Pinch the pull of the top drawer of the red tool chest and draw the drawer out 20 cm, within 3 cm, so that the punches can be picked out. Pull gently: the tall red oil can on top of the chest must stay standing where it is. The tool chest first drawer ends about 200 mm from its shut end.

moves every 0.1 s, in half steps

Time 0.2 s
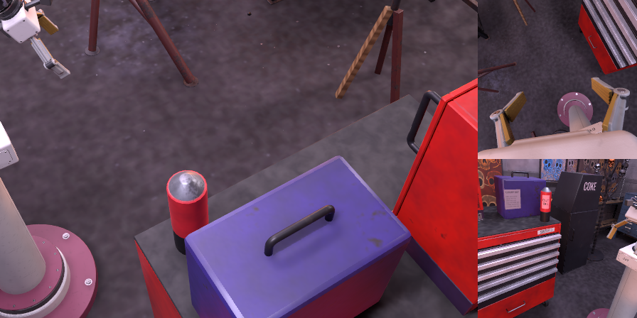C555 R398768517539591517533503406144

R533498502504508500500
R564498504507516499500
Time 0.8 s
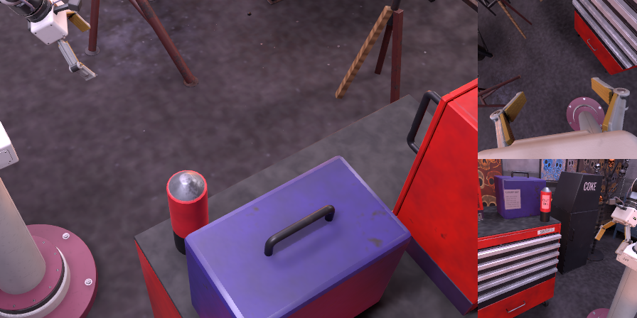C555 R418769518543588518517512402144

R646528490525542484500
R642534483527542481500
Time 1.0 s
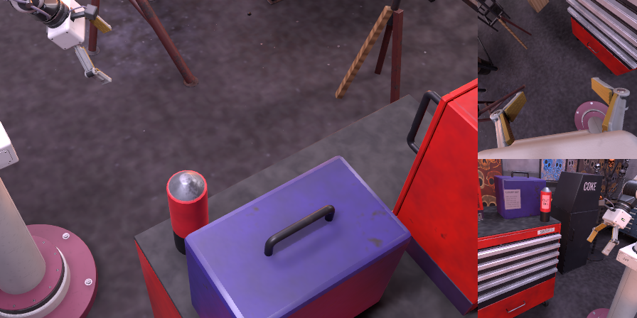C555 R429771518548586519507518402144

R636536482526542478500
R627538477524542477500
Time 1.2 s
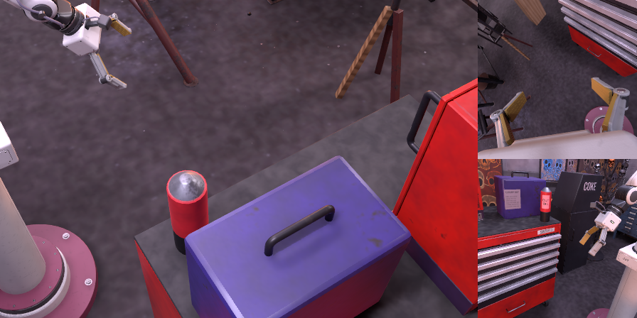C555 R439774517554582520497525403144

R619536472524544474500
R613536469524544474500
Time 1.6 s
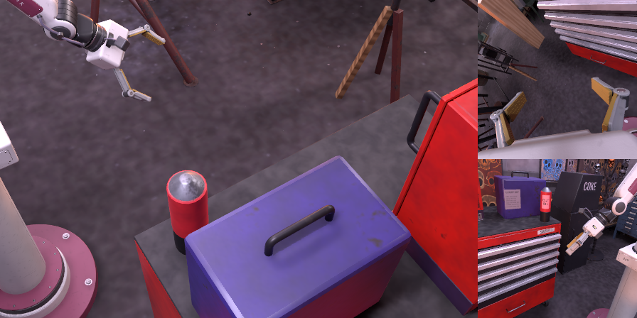C555 R457780513568572515479539410144

R600538469517544473500
R596538467517546473500
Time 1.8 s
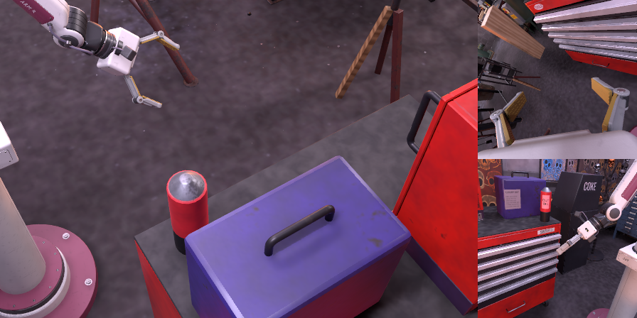C555 R465783510574567510472545415144

R595540466517546473500
R592540467516546472500
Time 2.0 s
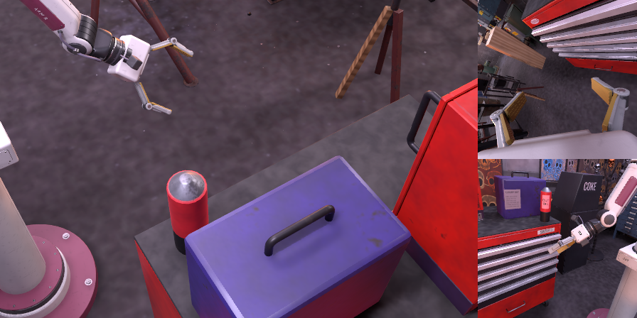C555 R472786508579561504465551421144

R588542469516546472500
R584542469514546471500
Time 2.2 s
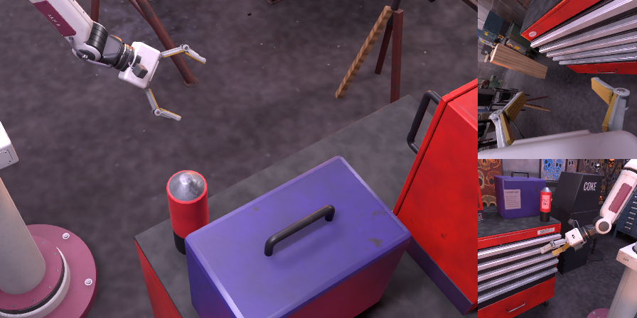C555 R479789505583556497459556428144

R581542470514544471500
R577542470512544470500
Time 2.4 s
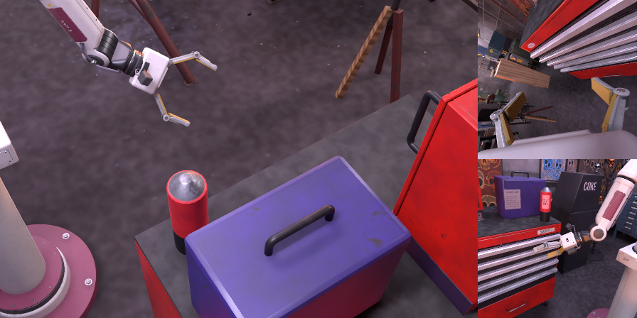C555 R486792503586550489456562436144

R572542469512544470460
R567542471510544469460
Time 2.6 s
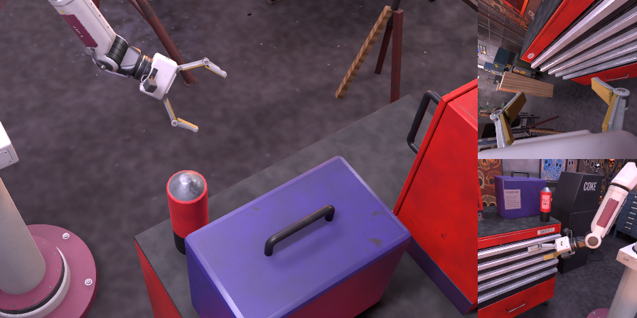C555 R491795500588544480453568443144

R563540469511542467460
R559538469511542467500
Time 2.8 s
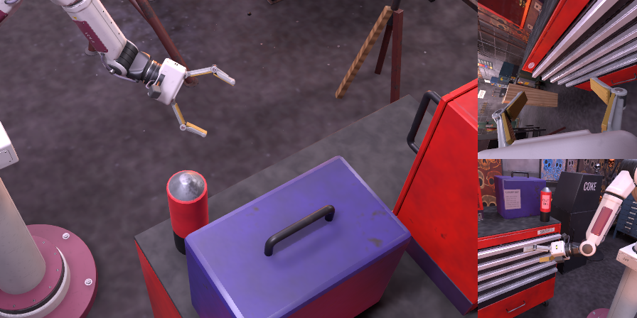C555 R496798498588537471453573451131

R554538469512542466460
R550534468512542466460
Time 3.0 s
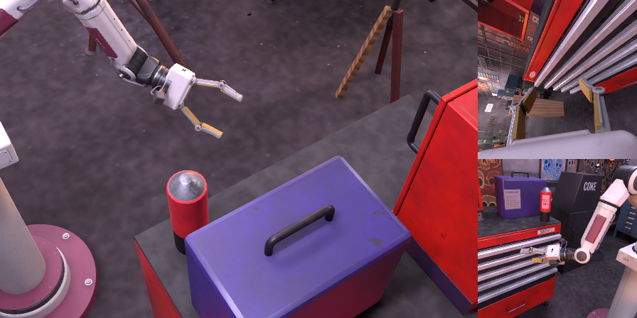C555 R501801495587531463455579458096

R545534468512540466460
R542530466512540466469
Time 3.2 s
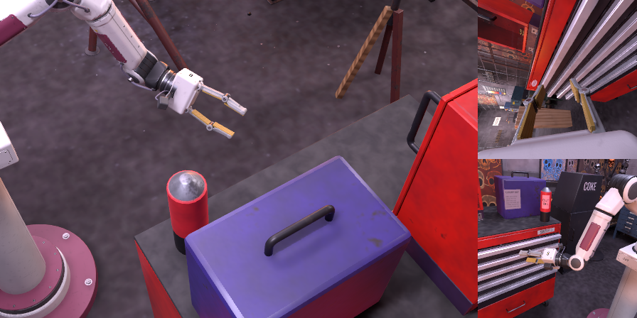C555 R504804493585524454458584466056

R540528465511538465500
R537526463512538463500
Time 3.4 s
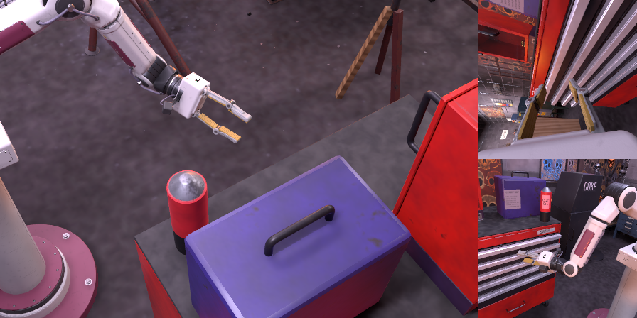C555 R508806490582518446463589473056

R534524464512538463500
R531522465513538464500
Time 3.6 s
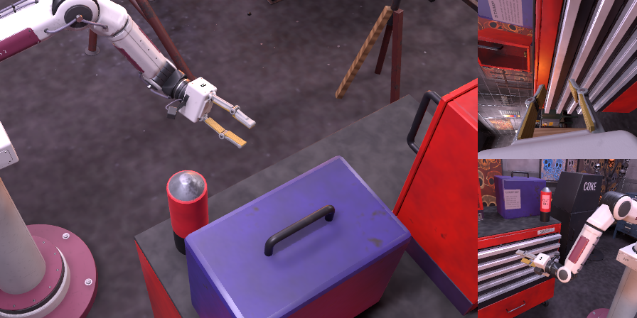C555 R511808487578512438469593480056

R529518464513538464500
R525516464513538464500
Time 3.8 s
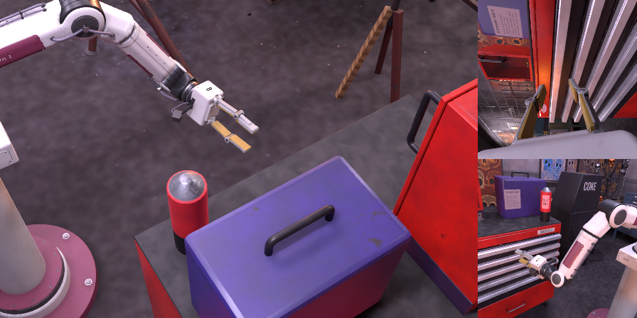C555 R513809484572508431477596486056

R523514463513536464500
R520510465514534467500
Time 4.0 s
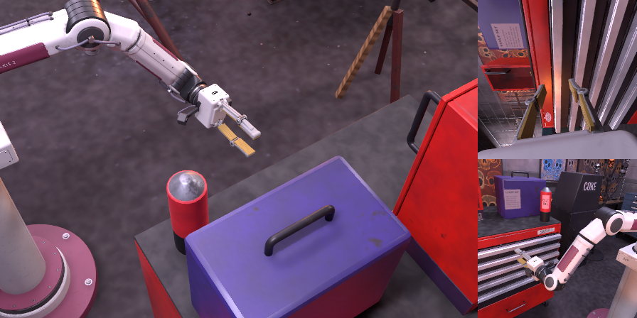C555 R515810482565504424485599492056

R517506470513530468500
R514502476510524474500
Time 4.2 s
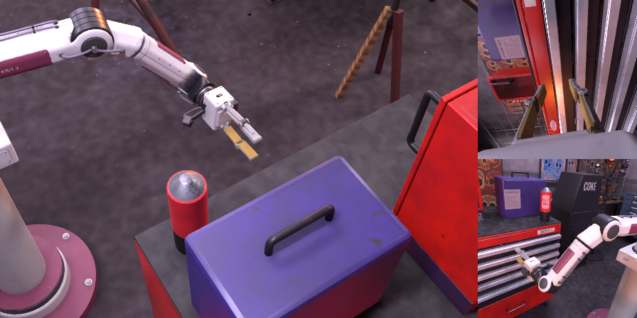C555 R516811479558502419493600497056

R510502483509518480500
R504500489505512487500
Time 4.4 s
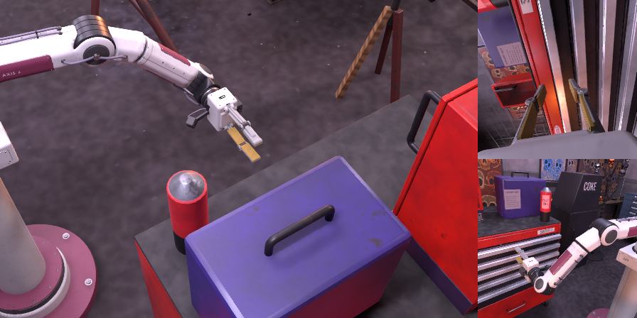C555 R517811478554501416498600499056

R503500495
hold
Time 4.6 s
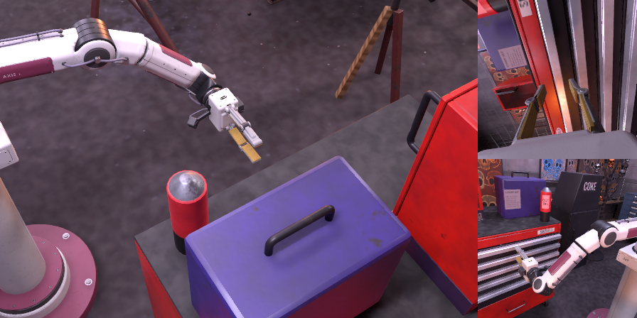C555 R517811477553500415500600500056

hold
hold
R502500497
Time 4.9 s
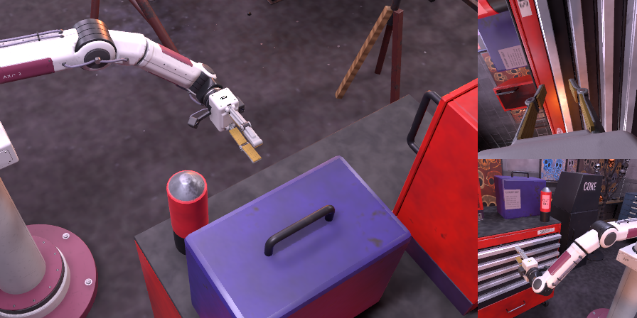C555 R517811477553500415500600500056

R510500483
R522502464
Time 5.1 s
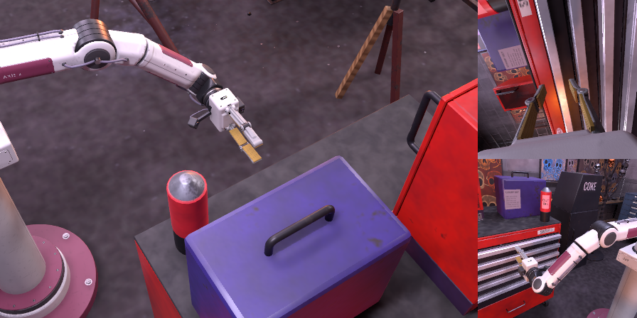C555 R517811477553500415500600500056

R536502444500498500500
R544502430
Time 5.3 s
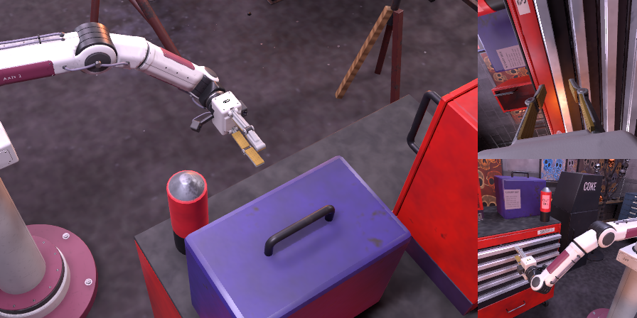C555 R520811473553500415500600500056

R544502430
R538500436500500500460
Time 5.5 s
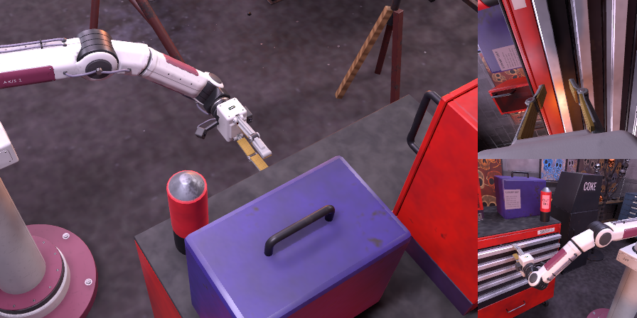C555 R523811467553500415500600500056

R528500454500498500460
R519500467500500500460
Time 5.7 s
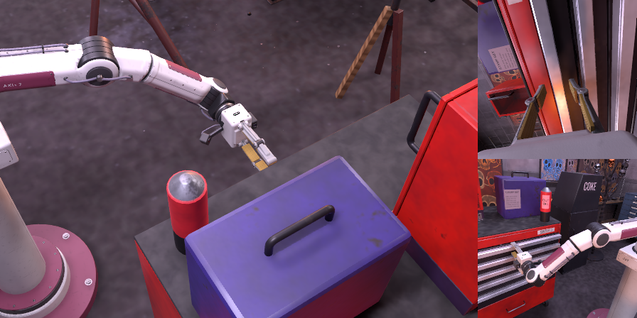C555 R526811463553500415500600500056

R512500484
hold
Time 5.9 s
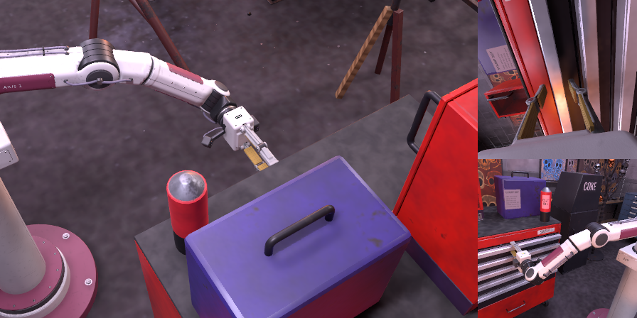C555 R527811461553500415500600500044

R502500497500500500460
R501496498498500499475
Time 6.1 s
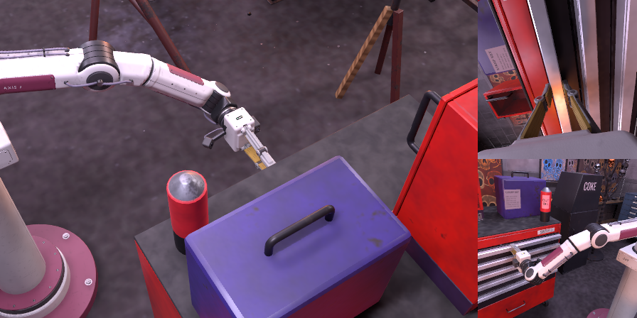C555 R527812461553500415500600500025

hold
hold
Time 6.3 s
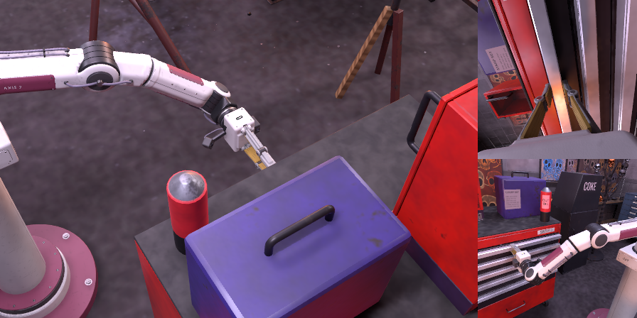C555 R527812461553500415500600500025

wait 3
R500496500
R497496505
R493496512
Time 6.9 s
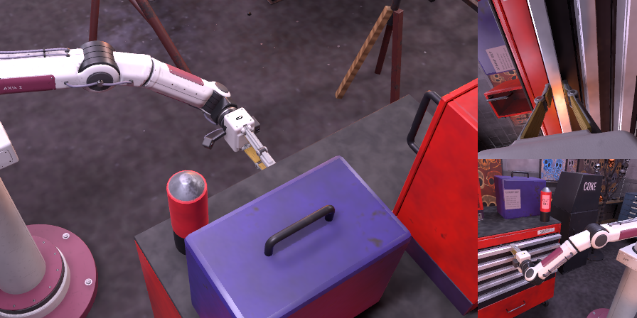C555 R527812461553500415500600500025

R485496523
R477496537
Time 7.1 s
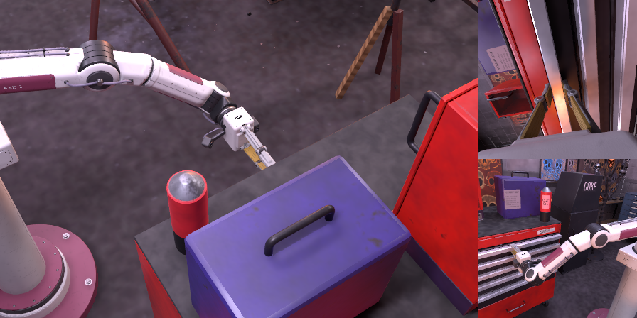C555 R527812462553500415500600500025

R469496551
R461496561
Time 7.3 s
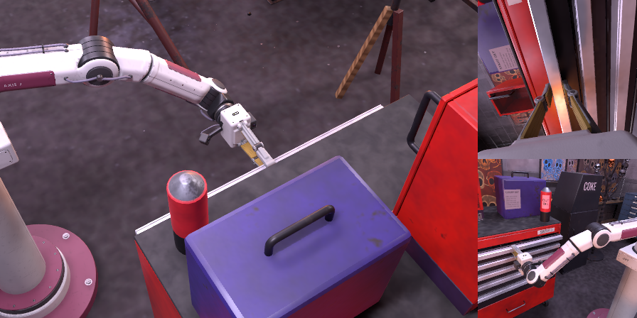C555 R524812466553499415500600499025

R457496568
R454496575502500501500
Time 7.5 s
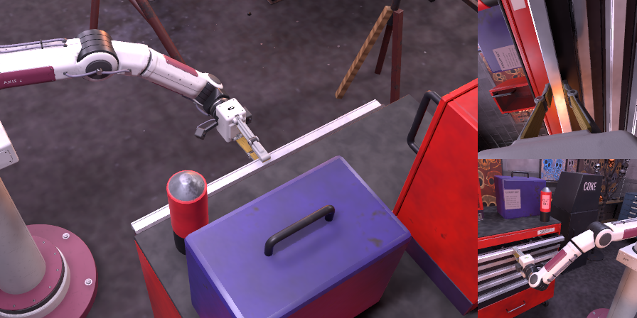C555 R521812471553499415500600499025

R451496580
R450496582
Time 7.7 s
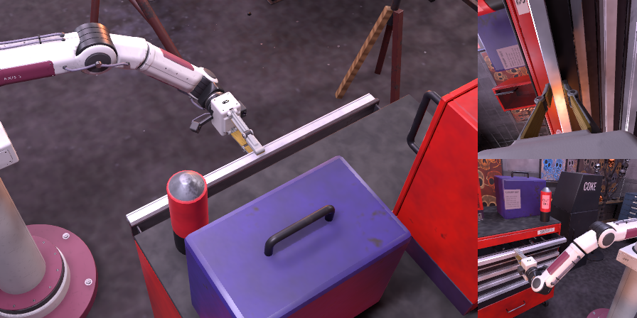C555 R518812476553499415500600499025

R449496584
R449496584
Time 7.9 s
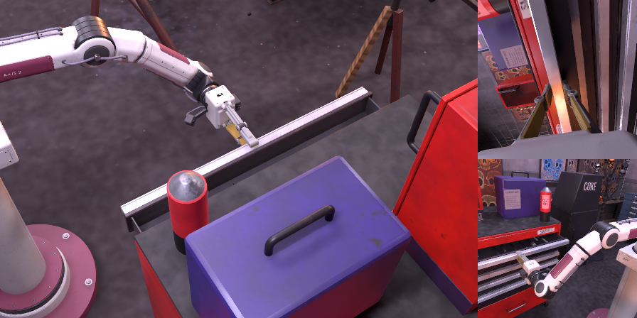C555 R514812482553499415500600499025

R449496584
R451496580
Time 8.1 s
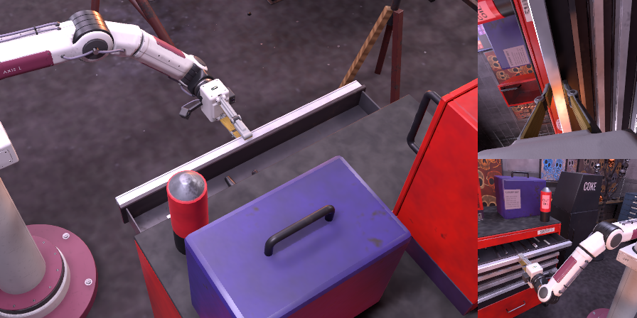C555 R510812488553499415500600499025

R453496577
R456496570
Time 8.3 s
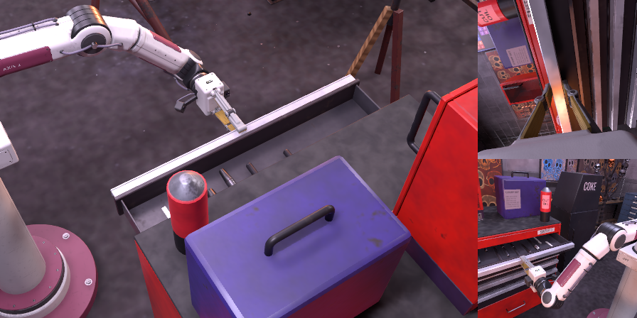C555 R507812494553499415500600499025

R460496563
R465496554
